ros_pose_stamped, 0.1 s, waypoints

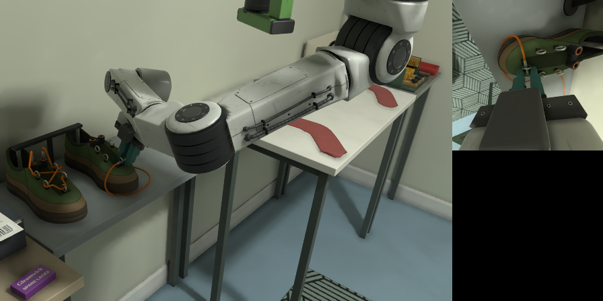R 743 304 80, 32 12 -94, 88 33 34, 15. Camera -203 718 664, 70 -54 -47, -56 -82 10
pose: {position: {x: 0.7428, y: 0.3043, z: 0.0799}, orientation: {x: 0.561, y: 0.809, z: 0.144, w: 0.098}}
gripper: {position: 0.0147}

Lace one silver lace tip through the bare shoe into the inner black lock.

pose: {position: {x: 0.7440, y: 0.3044, z: 0.0767}, orientation: {x: 0.562, y: 0.809, z: 0.144, w: 0.097}}
